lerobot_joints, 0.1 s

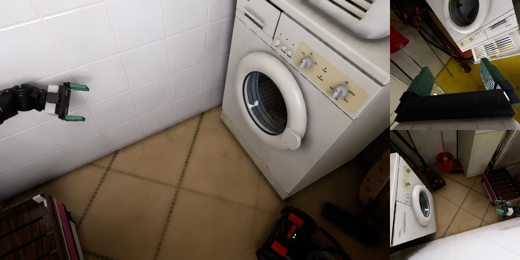R joints -34 69 120 120 -92 -63 -44, 697 320 609, 86 -49 -14, 50 75 44, 94. Camera 752 -341 1244, 29 49 -82, 87 -50 1
{"j1.pos": -34.3, "j2.pos": 68.6, "j3.pos": 119.7, "j4.pos": 120.0, "j5.pos": -92.0, "j6.pos": -62.8, "j7.pos": -43.8, "grip.pos": 100}

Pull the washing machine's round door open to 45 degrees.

{"j1.pos": -29.6, "j2.pos": 69.3, "j3.pos": 123.5, "j4.pos": 123.7, "j5.pos": -89.3, "j6.pos": -54.0, "j7.pos": -34.9, "grip.pos": 100}
